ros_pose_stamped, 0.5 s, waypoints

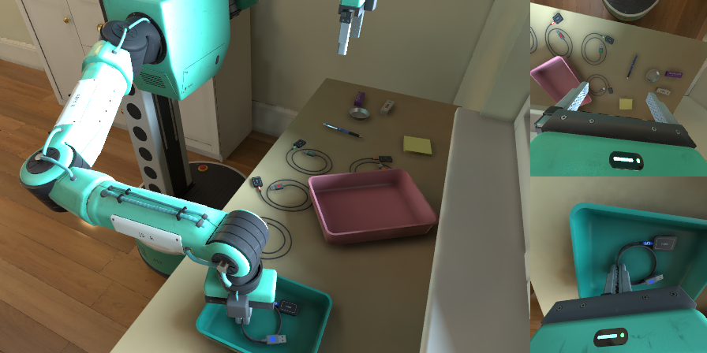R 606 -617 20, 0 -1 -100, 94 33 0, 3. L 582 -3 308, 0 0 -100, 0 100 0, 110. Camera 772 -884 629, -32 68 -66, 90 43 1
right_pose: {position: {x: 0.6058, y: -0.6166, z: 0.0195}, orientation: {x: 0.579, y: 0.815, z: -0.002, w: 0.004}}
right_gripper: {position: 0.0025}
left_pose: {position: {x: 0.5816, y: -0.0027, z: 0.3081}, orientation: {x: 0.000, y: -1.000, z: -0.001, w: 0.001}}
left_gripper: {position: 0.1100}

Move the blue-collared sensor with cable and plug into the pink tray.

right_pose: {position: {x: 0.6314, y: -0.6087, z: 0.1288}, orientation: {x: 0.582, y: 0.813, z: -0.002, w: 0.003}}
right_gripper: {position: 0.0000}
left_pose: {position: {x: 0.5813, y: -0.0025, z: 0.3084}, orientation: {x: 0.001, y: -1.000, z: 0.000, w: 0.001}}
